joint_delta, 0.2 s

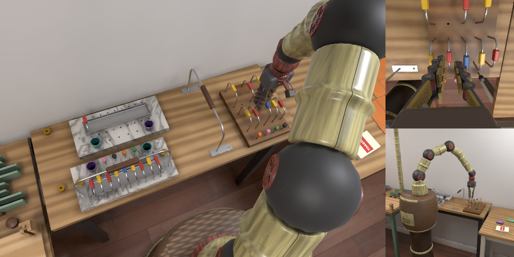R joints 36 29 32 83 -1 35 -42, 522 -355 143, 0 -1 -100, 12 -99 1, 18. Torso joints 412. Base. Camera 85 142 1005, 40 -22 -89, -30 -95 10

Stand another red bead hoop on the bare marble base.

R499501501500500498501500 B500500500
